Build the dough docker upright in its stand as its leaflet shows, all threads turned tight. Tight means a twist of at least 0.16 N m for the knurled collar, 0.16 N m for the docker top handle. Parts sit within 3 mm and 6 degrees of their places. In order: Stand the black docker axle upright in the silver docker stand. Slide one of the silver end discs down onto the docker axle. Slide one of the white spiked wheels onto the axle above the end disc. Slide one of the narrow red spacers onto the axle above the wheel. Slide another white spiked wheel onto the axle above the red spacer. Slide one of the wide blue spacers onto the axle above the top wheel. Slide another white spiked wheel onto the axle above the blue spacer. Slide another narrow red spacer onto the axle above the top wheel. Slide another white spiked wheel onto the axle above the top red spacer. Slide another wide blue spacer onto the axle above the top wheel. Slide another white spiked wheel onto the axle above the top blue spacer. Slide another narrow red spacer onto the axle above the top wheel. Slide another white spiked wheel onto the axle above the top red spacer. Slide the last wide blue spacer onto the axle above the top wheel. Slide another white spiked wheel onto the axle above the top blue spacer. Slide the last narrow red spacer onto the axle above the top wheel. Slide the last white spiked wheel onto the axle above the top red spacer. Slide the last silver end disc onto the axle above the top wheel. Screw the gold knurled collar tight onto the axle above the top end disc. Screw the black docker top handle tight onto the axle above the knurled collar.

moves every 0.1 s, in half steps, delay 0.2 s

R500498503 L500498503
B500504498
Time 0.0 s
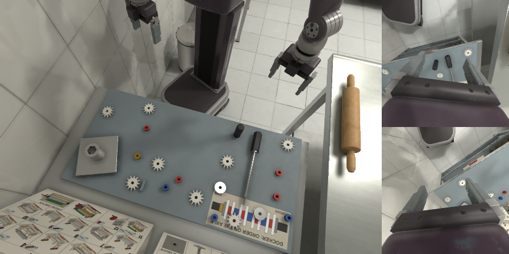C565 R467643410500600500575500433094e468532455 L584651363500600501574500433094e565535396

B502513492
B503526484
B505538477
B506546472
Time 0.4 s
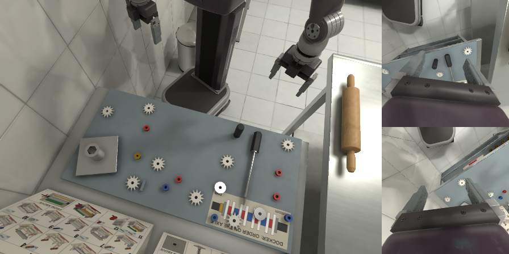C565 R469643407501600500572499431094e471532451 L585650356500600500572500431094e567535390

B507551469
B507553468
B507551470
B506546473
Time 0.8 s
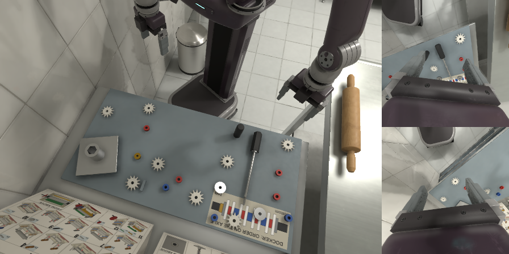C565 R477643394500600500566500425094e482532438 L588651334500600501566501425094e572535369

B505537477
B504526484
B502513492
L496494507
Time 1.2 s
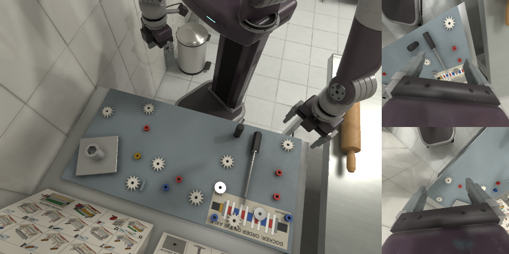C565 R481643384500600500561500421094e490532428 L588651316500600501561501420094e575535353

R498498509
hold
hold
hold
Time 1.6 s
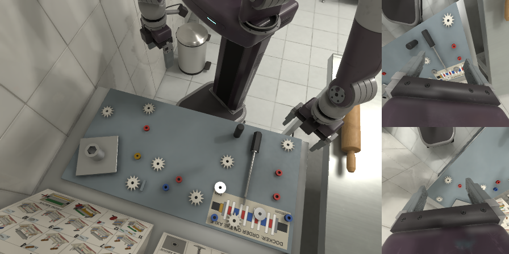C565 R481643385500600500560500420094e490532428 L587650316500600500560500420094e575535352

hold
hold
hold
hold
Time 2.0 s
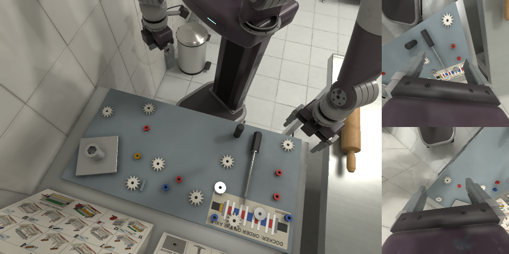C565 R481643384500600500561500420094e490532427 L587651315500600501560501420094e575535352

L499502502500498500460
L488520498505490497460
L476540498511480493463
L467550496513474490500
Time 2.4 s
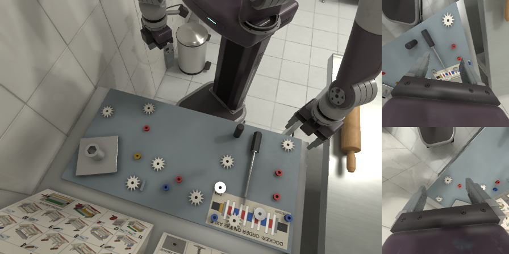C565 R481643384500600500561500420094e490532427 L586653315501600502563501422054e574537350

L465552494512474489500
L464552496512474489500
L466552497513472490500
L466552497513472490500
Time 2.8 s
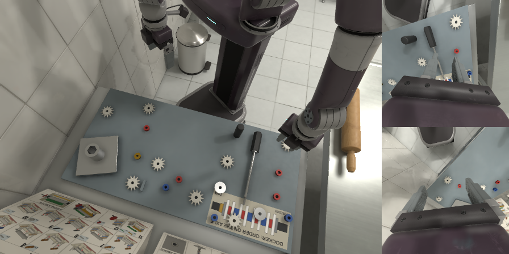C565 R481643384500600500561500420094e490532427 L579665314507599514577503437036e569547339

L466552497513472490500
L466552497513472490500
L466552497512474492500
L469556497509476492500
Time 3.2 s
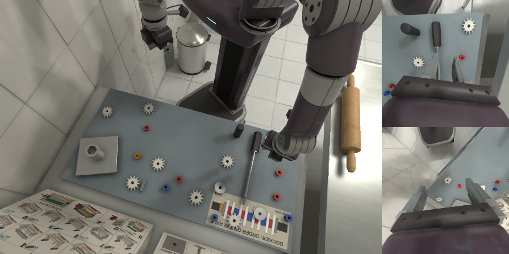C565 R481643384500600500561500420094e490532427 L571677313511596527590502455036e562561331

L474554496508480494500
L484546500505488497500
L494534500501496498500
L499520502
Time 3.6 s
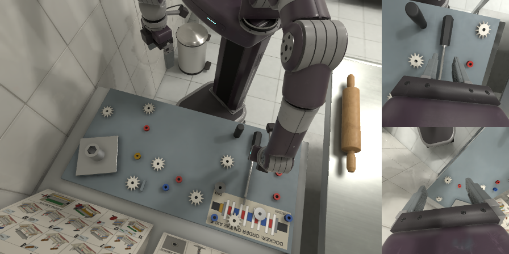C565 R481643384500600500561500420094e490532427 L566689312511593536595500469036e559575325

L500508503
hold
hold
hold
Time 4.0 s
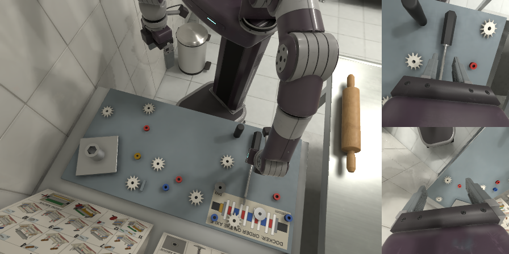C565 R481643384500600500561500420094e490532427 L565692312512593536595500469036e558578325

hold
hold
L502496504
hold
L500496503
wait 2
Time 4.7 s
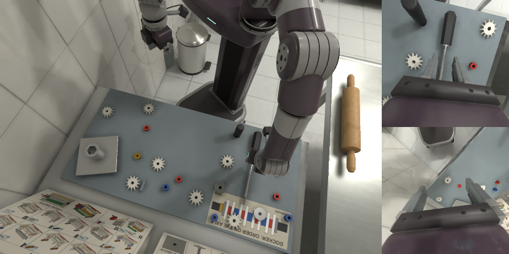C565 R481643384500600500561500420094e490532427 L565692312511593536595500469036e558578325

R482498527 L502518513
R463498553 L505538522
R452498569 L503542521
R447500575 L501538514
R453500568 L499530507
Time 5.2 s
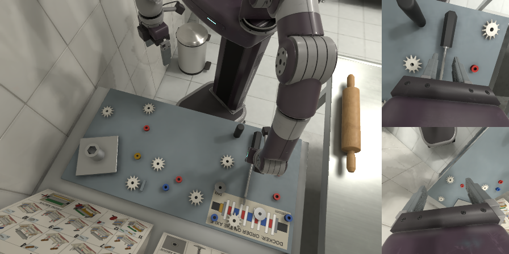C565 R476643391500600500561500420094e487529433 L566698314511593536595500469036e559583324

R463498553 L500520503
R480498530 L502512501
L502506501
R499498504
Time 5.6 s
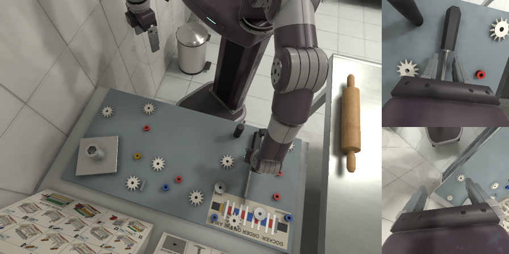C565 R467643404501600500560499420094e483527438 L566704315512593536595500469036e559588324

hold
hold
L500498503500500500464
hold
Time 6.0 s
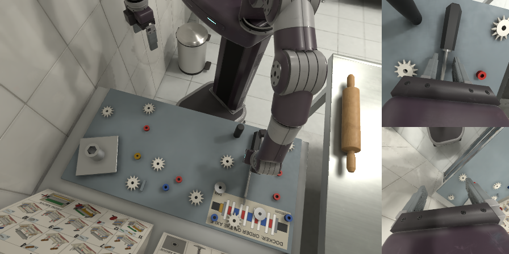C565 R466643404500600500561500420094e483527438 L566705315511593536595500469036e559588324

hold
hold
L499494502
L499470502
L496446499497500500500
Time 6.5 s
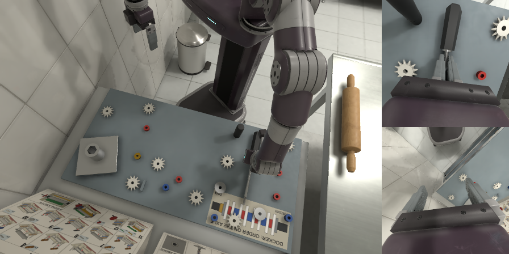C565 R466643404500600500561500420094e483527438 L566705315511593536595500469009e559588324

L473434485492502504500
L448436469485504505500
L425452455478506507500
L412470446472506508500
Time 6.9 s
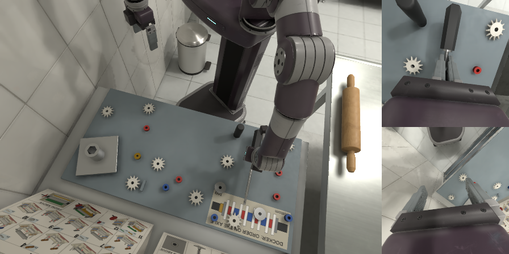C565 R466643404500600500561500420094e483527438 L562694312510595530595500468009e555575326

L405474448471506509500
L401472453471506512500
L398470456473508514500
L400468457473508514500
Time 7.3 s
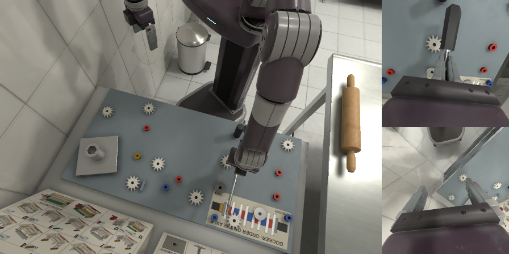C565 R466643404500600500561500420094e483527438 L542687301505599510593499464009e544568330

L399466461471514512500
L397462467471520512500
L396462474471520512500
L393462477471520512500
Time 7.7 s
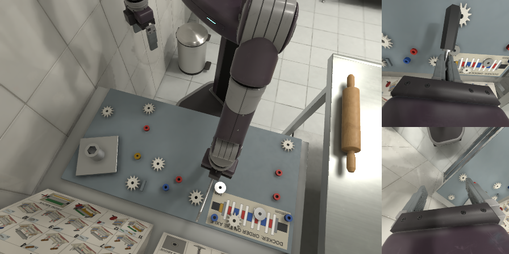C565 R466643404500600500561500420094e483527438 L520681292496599489590499456009e533564334

L391464483473520514500
L390464491474522515500
L389464498474522515500
Re500500500 L391464505476520516500e455492519
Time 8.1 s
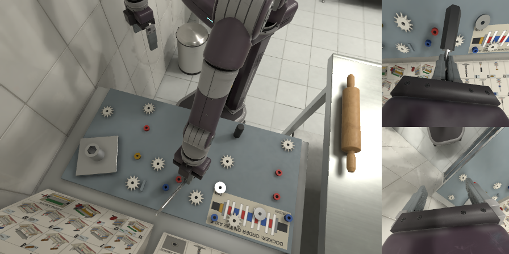C565 R466643404500600500561500420094e483527438 L497674287484594470582496444009e524562340

L387464512476520516500e455496522
L385464518477520517500e457504526
L387464525479520519500e460506529
L391466533478520520500e461506530
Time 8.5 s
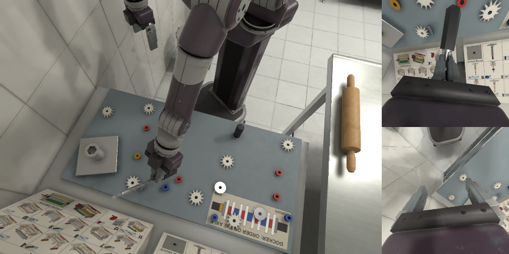C565 R466643404500600500561500420094e483527439 L473667288468585457574494433009e515561346

L394468538478520520500e460512529
L394468541480520520500
L397468547482514524500
L402466553484510528500
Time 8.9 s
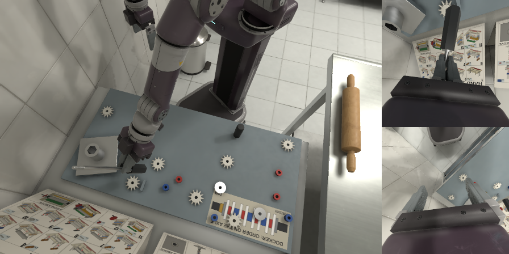C565 R466643404500600500561500420094e483527439 L449660295450571451564493424009e506563352

L405466559484508528500
L409468561485506530500
L416474562488504529500
L431484560489504525500
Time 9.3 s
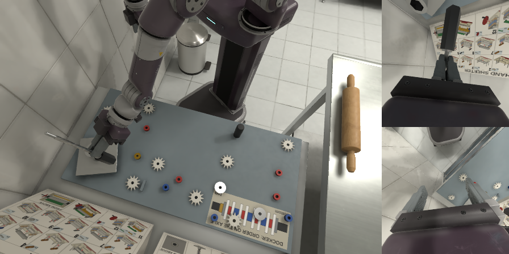C565 R466643404500600500561500420094e483527439 L428654306434553447560496420009e498567361

L455506541491504516500
L480526520495502509500
L496520507
hold
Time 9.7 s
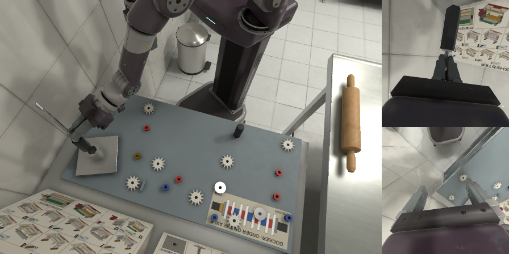C565 R466643404500600500561500420094e483527439 L415654316425539446559499419009e493575366

L500496503
L500496503
hold
hold
